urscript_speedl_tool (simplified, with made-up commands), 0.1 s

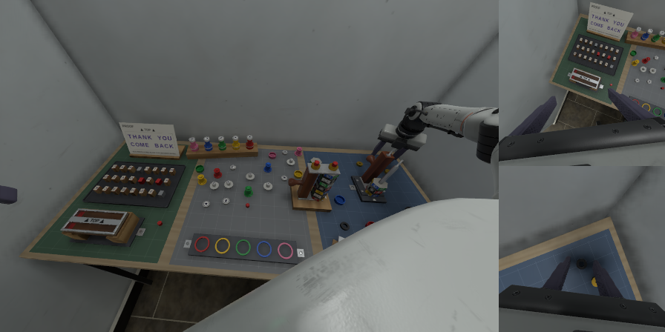R 586 530 523, 11 98 17, 83 0 -56, 55. L -442 221 110, -16 93 34, 91 0 42, 128. Base. Head -25 48. Camera 1359, 0 74 67, 100 0 0

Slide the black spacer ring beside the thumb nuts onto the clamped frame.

right: speedl(in_tool([-0.007, -0.009, 0.040, -0.06, 0.05, -0.01]), a=5)
right: rq_move(146)
left: speedl(in_tool([0.000, 0.000, 0.000, 0.00, 0.00, 0.00]), a=5)
left: rq_move(0)
set_base([0.000, 0.000, 0.00])
set_head([0.00, 0.00])
